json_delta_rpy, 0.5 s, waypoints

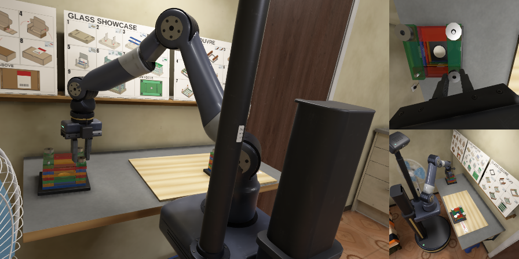R 420 339 111, 1 1 -100, 20 -98 0, 28. Base. Camera -428 488 463, 80 -54 -26, -52 -84 14

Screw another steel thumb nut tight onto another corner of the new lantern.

{"arm": {"position": {"x": -0.3, "y": -0.6, "z": -0.7}, "rotation": {"roll": 0.1, "pitch": 0.1, "yaw": -20.6}, "grip": 0.15}, "base": {"forward": 0.3, "left": 0.1, "turn_left": -0.1}}
